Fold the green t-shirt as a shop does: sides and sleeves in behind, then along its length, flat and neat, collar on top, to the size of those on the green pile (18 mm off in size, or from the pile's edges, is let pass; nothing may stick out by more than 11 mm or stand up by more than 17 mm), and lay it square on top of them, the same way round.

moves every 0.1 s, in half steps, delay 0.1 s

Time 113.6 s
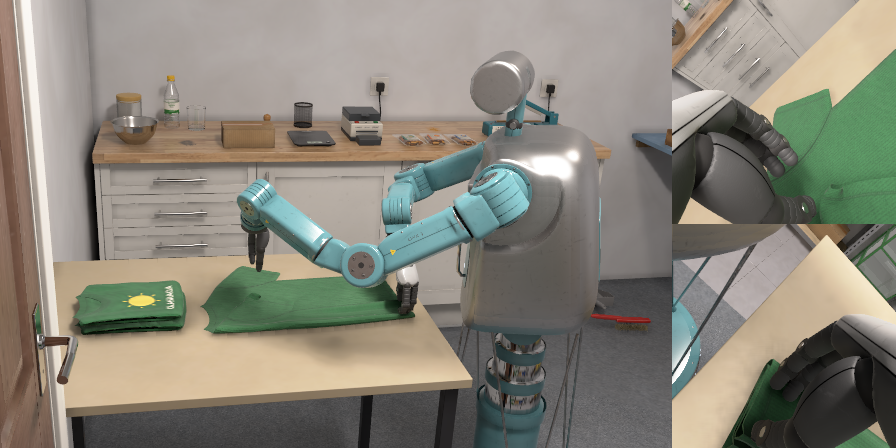C520 R551709674495598521519522404031t515524624i521570625m504570626e562659756 L463687677500600500520500402030t515475624i521431625m504430625e524663622

hold
R500502497
R500502494
R500502492
R500500489
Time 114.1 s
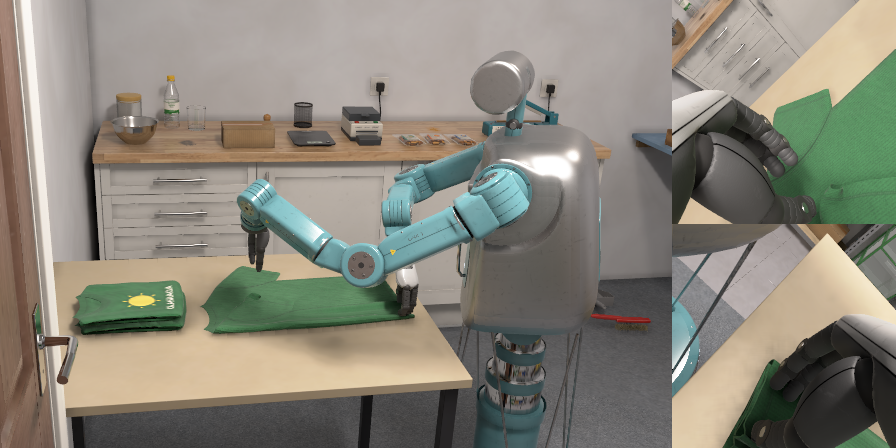C520 R551710673495598521519521404030t515524624i521569625m504569625e562659755 L463687677500600500520500402030t515475624i521431625m504430625e524663622

R499500487
R501500486
R501502486
R499502484
R499500484m500501499
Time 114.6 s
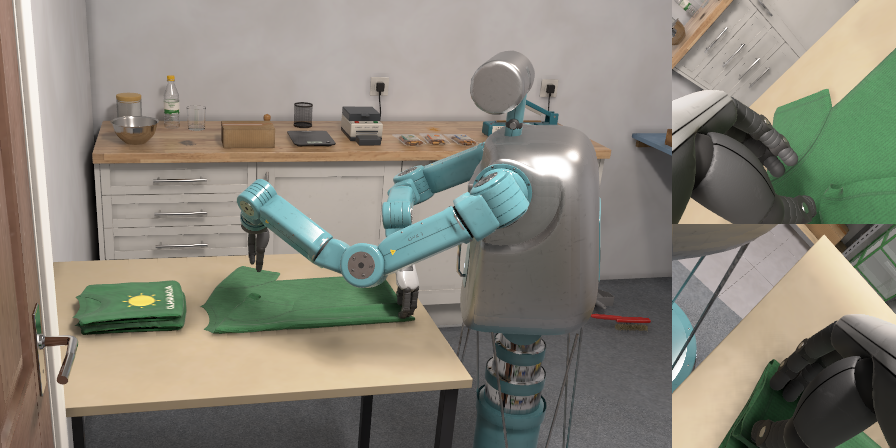C520 R551710670495598521519522404030t515524624i521569625m504569625e561659751 L463687677500600500520500402030t515475624i521431625m504430625e524663622

R499500487
R500500492
R500500494
Ri500501501m500501501
R500500497
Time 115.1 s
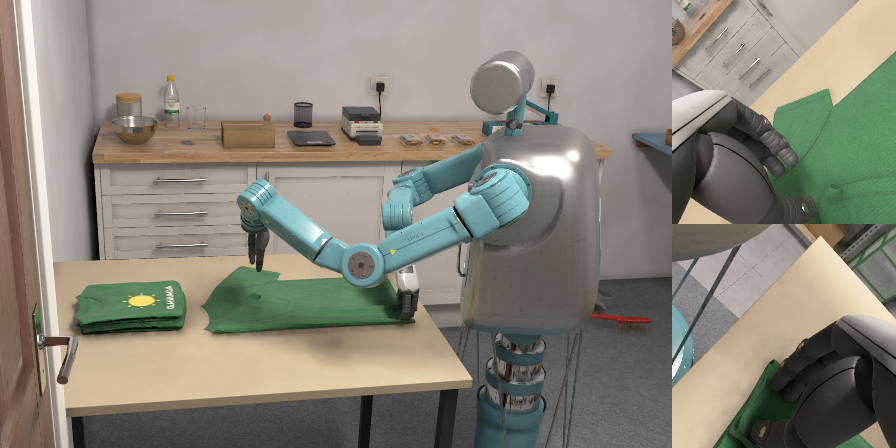C520 R551710668495598521519522404030t515524624i521569625m504569624e561659749 L463687677500600500520500402030t515475624i521431625m504430625e524663622

R500498497
R501490499
R500480500
R500466500i500500499
R499456499m500499500
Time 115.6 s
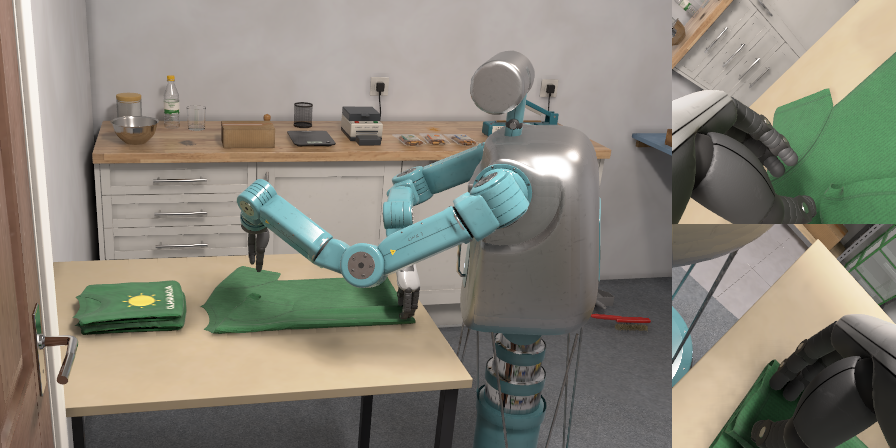C520 R551707667496598521519522404031t515524624i521570626m504570625e560658749 L463687677500600500520500402030t515475624i521431625m504430625e524663622

R499446499
R501446499
R501462499
hold
hold
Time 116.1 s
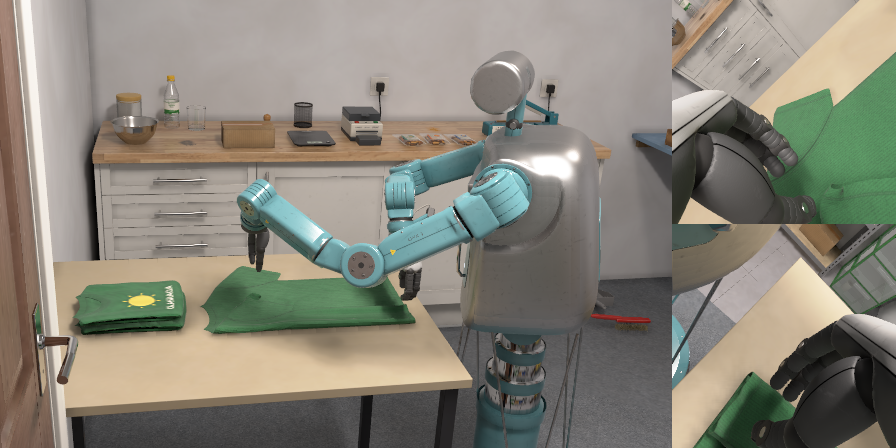C520 R551695667495598521519522404030t515524624i521569625m504569625e558653749 L463687677500600500520500402030t515475624i521431625m504430625e524663622

hold
B500499502
B500497509
B500494518
B500490527
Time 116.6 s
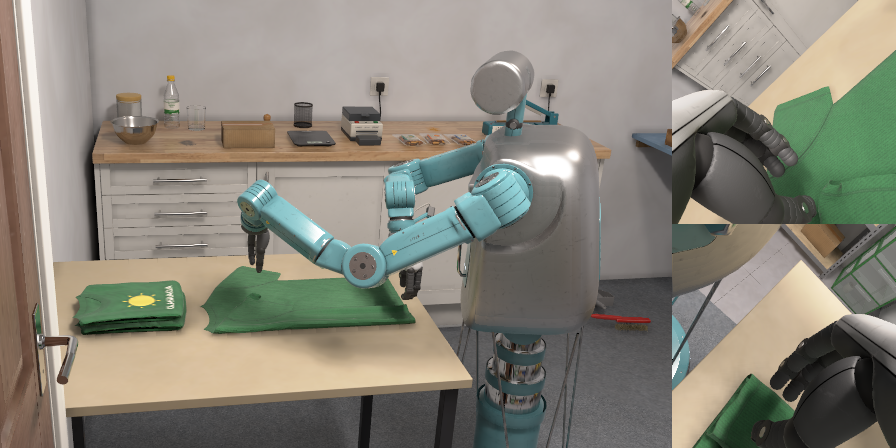C520 R552695666495598521522522405030t515524624i521569625m504569625e556653748 L463687674500600500523500403030t515475624i521431625m504430625e525663620

B501486536
B501484545
R499500501 B501481553
B501479560
B502477566
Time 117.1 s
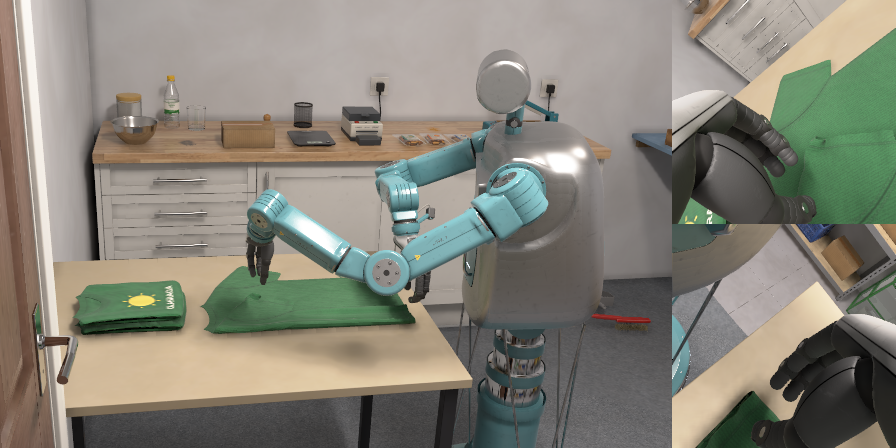C520 R556695662491598520539522410030t515524624i521569625m504569625e545653744 L468687654500600501540500408030t515475624i521431625m504430625e538663612

B503475571
B503473575
B502472578
B502471580
B503471581
